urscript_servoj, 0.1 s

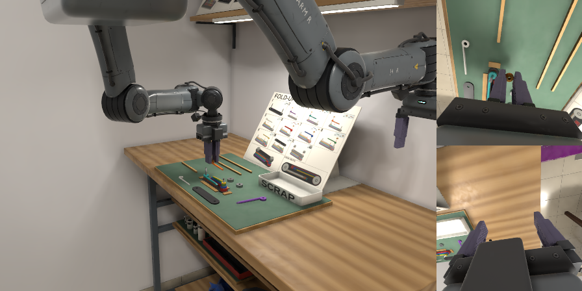R joints 39 -3 -5 61 2 -100 3, 636 -194 224, 0 0 -100, 0 -100 0, 94. L joints 5 1 31 87 -61 -92 -59, 405 370 75, 0 0 -100, 100 0 0, 16. Torso joints 650. Base. Camera -161 -628 452, 49 83 -28, 86 -51 0
servoj([0.6794, -0.0545, -0.0799, 1.0683, 0.0432, -1.7494, 0.0537]) # right
rq_move(0) # right
servoj([0.0801, 0.0092, 0.5378, 1.5162, -1.0710, -1.6108, -1.0336]) # left
rq_move(210) # left
set_torso([0.650])
set_base([0.000, 0.000, 0.0000])

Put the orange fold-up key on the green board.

servoj([0.1197, 0.0630, 0.5245, 1.4390, -1.0560, -1.5790, -1.0474]) # left
rq_move(221) # left
